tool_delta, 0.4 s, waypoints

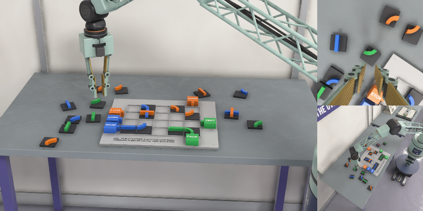R -243 842 1798, 0 100 0, 93 0 37, 28. Base. Camera 926, 0 45 89, 100 0 0

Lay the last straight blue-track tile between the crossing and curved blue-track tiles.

R500501500500500500500 B596501499
